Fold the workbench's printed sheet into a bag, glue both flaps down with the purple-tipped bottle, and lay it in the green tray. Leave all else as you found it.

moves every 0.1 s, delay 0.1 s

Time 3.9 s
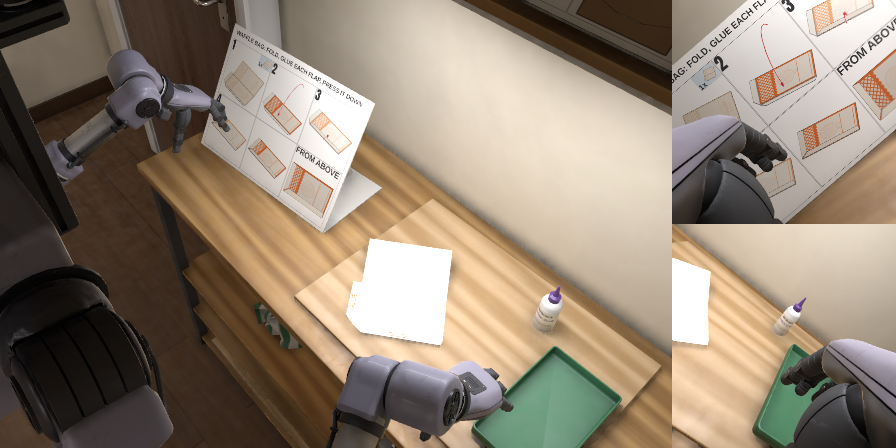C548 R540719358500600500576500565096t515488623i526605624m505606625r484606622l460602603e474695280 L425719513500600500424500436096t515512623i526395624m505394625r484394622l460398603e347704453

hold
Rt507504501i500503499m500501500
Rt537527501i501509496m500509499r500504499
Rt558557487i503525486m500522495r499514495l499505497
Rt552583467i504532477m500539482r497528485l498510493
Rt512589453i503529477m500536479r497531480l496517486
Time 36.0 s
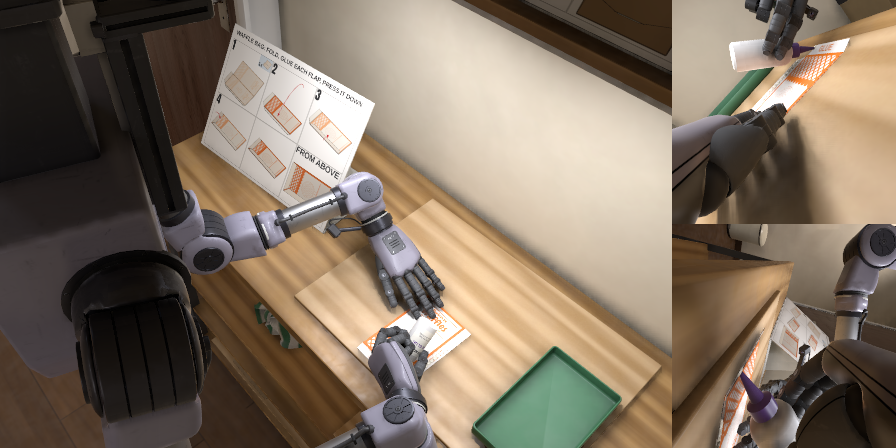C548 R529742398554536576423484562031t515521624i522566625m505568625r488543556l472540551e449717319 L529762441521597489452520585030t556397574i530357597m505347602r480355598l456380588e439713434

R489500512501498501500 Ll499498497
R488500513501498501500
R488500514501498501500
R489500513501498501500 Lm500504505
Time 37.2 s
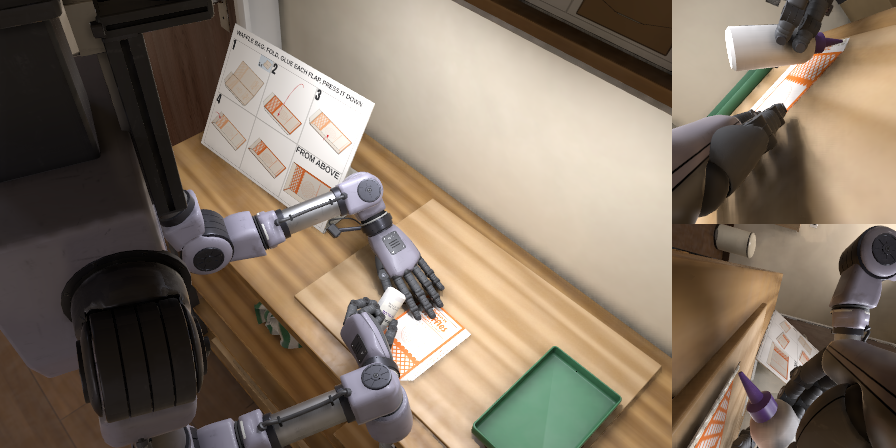C548 R517741413548534581419481555031t515521624i522566625m505568625r488543556l472540551e440716336 L529762442521597489452520585031t556397574i530356596m505346601r480355598l456381589e439713434

Lm500504504
Lm500504504
Lm500505504
R500500499
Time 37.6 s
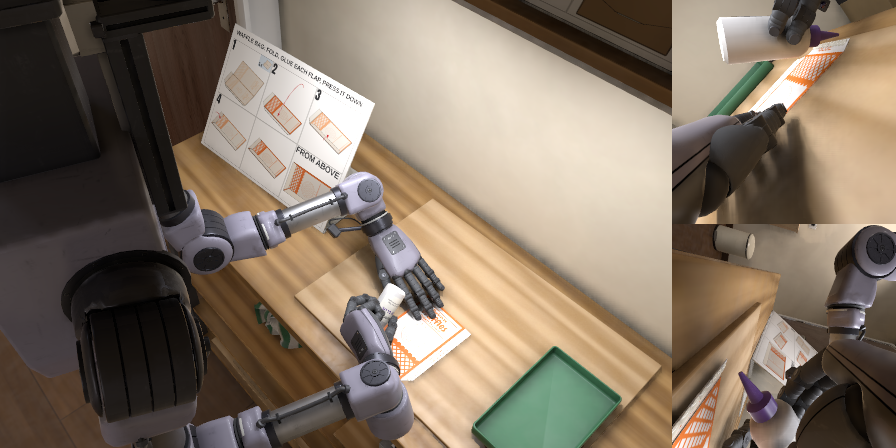C548 R517739413547534581419481555031t515521624i522566625m505568625r488543556l472540551e439716337 L529762441521597489452520585030t556397574i530356597m505346602r480355598l456380589e439713434

R503496500499501503500
R506490500499502507500 Lm500503504
R514485501498505513500 Li499507506m500503503
R524484501496508521500 Lm500503504
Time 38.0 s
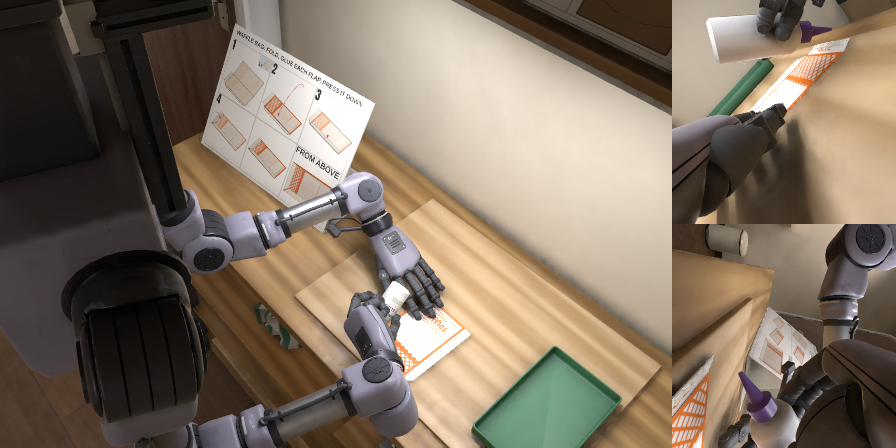C548 R519737413546539580422475557031t515521624i522566625m505568625r488543556l472540551e441716337 L529762441521597489452520585030t556397574i530356597m505346601r480355598l456380589e439713434

R531486503495510528500 Lm500504505
R535487503495512531500 Li499507507
R537489503496513533500 Li499506506m500506506
R538491502496514533500 Lm500505506
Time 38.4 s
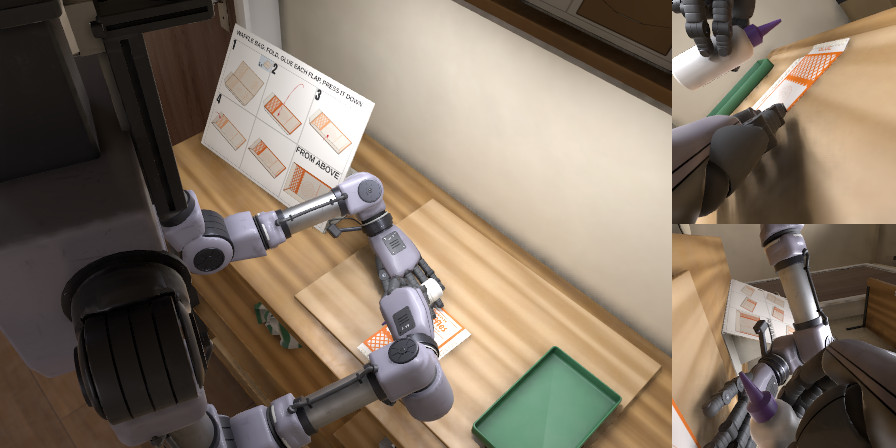C548 R533731414536562570448451570031t515521624i522566625m505568625r488543556l472540551e452717340 L529762441521597489452520585030t556397574i530357596m505346601r480355598l456380588e439713434

R538492502497515533500
R537494502498516533500t503519496 Li499505506m500505506
R538496501499516533500
R538496501499517532500
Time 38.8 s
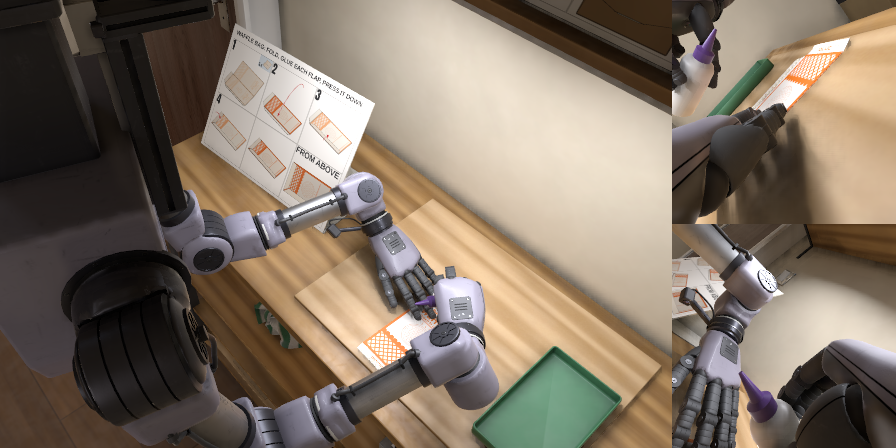C548 R549729414515578561494439579031t516521624i522566625m505568625r488543556l472540551e468715341 L529762441521597489452520585030t556397574i530357596m505346602r480355598l456380588e439713433

R539497501500518531500 Li499507508
R538499501502518531500
R538501500503519531500
R538502500503519530500
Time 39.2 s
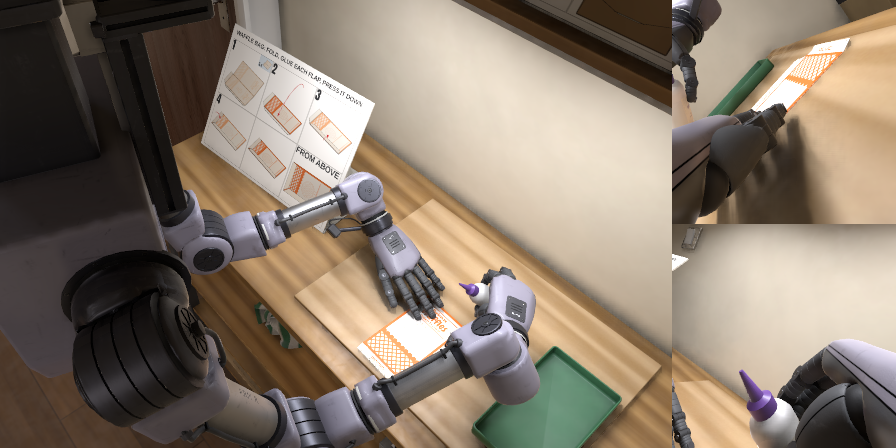C548 R565728415492578562543447573031t516521625i522567625m505568625r488543556l472540551e482710343 L529762441521597489452520585030t556397574i530357597m505346602r480355598l456380588e439713434

R536503500505519529500
R537504500506520529500t501518496
R537507500506521529500
R536509500507521528500
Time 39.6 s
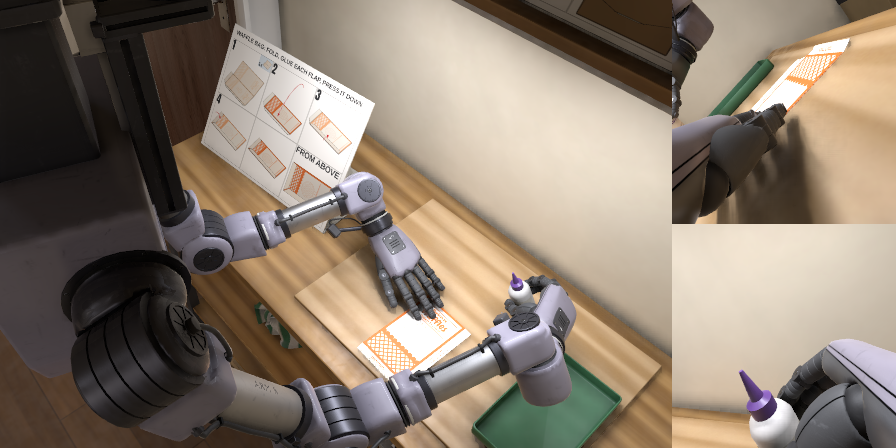C548 R582729415478565573581471551031t516521625i522567625m505568625r488543556l472540551e494704344 L529762441521597489452520585030t556397574i530357597m505347602r480355598l456380588e439713434

R531512499508519524500
R527516499508517520500
R517520500505512513500
R507522500502506506500
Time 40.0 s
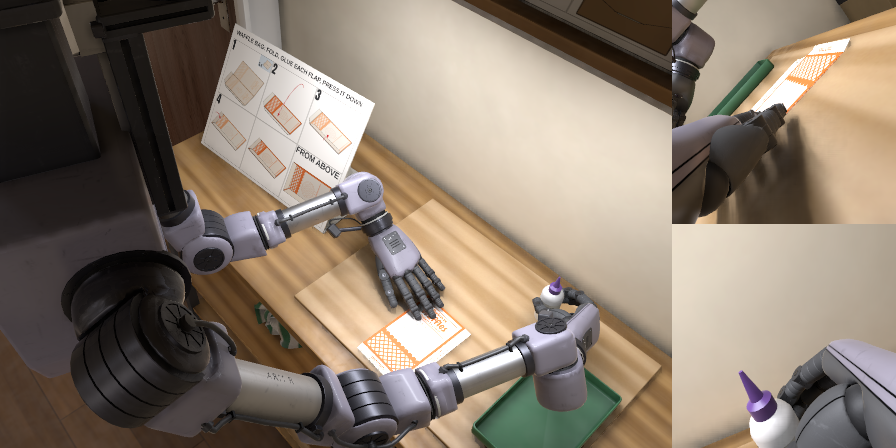C548 R595733416479548585597497525031t516521624i522567625m505568625r488543556l472540551e503698346 L529762441521597489452520585030t556397574i530357597m505347602r480355598l456380588e439713434

R501518500500502502500 L497506501l500498497
R499512500
R499505500
hold
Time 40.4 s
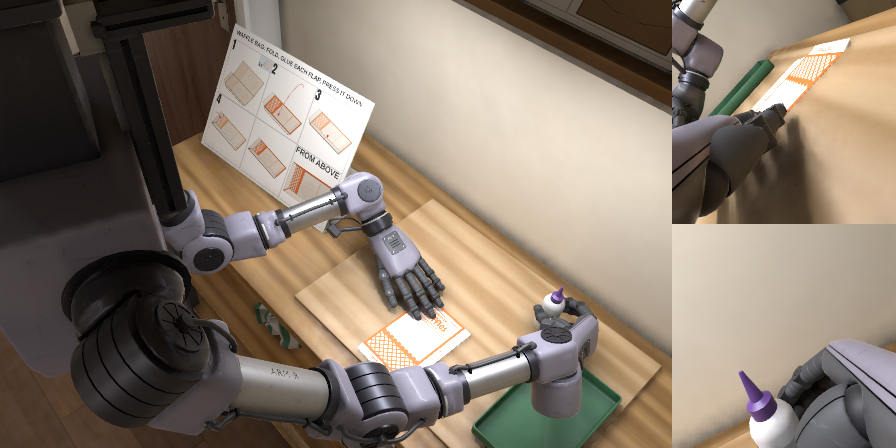C548 R596740416480546587597500522031t516521624i522567625m505568625r488543556l472540551e506695347 L529762441521597489452520585030t556397574i530357597m505347602r480355598l456380588e439713434

hold
Rt500512498i500494499m500494498 Li499507507
Rt500503500i500499500m500499500
Rt500499500i500501500m500501500 Lm500506505
